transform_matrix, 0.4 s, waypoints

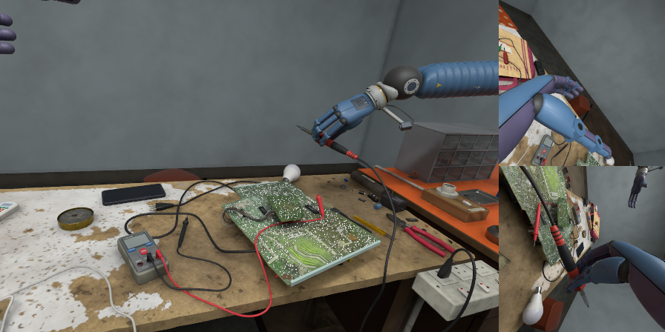R 630 -504 953, 55 -23 -81, 44 89 5, 24, tips 15 21 145, 23 55 142, 6 63 142, -10 59 138. L 875 71 1173, 1 -100 -8, -97 -3 25, 116, tips 15 27 139, 23 -111 142, 6 -111 142, -11 -111 137. Camera 501 265 1152, 39 -84 -37, -89 -45 10
right matrix: -0.710 0.444 0.546 0.630 0.384 0.895 -0.228 -0.504 -0.590 0.048 -0.806 0.953; gripper: 0.024; thumb: 0.015 0.021 0.145; index: 0.023 0.055 0.142; middle: 0.006 0.063 0.142; ring: -0.010 0.059 0.138
left matrix: 0.256 -0.967 0.011 0.875 -0.078 -0.032 -0.996 0.071 0.964 0.254 -0.084 1.173; gripper: 0.116; thumb: 0.015 0.027 0.139; index: 0.023 -0.111 0.142; middle: 0.006 -0.111 0.142; ring: -0.011 -0.111 0.137

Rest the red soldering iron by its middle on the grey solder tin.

right matrix: -0.734 0.387 0.558 0.702 0.342 0.921 -0.188 -0.368 -0.587 0.052 -0.808 0.957; gripper: 0.009; thumb: 0.016 0.049 0.144; index: 0.020 0.040 0.136; middle: 0.006 0.056 0.139; ring: -0.010 0.054 0.136
left matrix: 0.256 -0.967 0.011 0.874 -0.078 -0.032 -0.996 0.072 0.964 0.254 -0.084 1.173
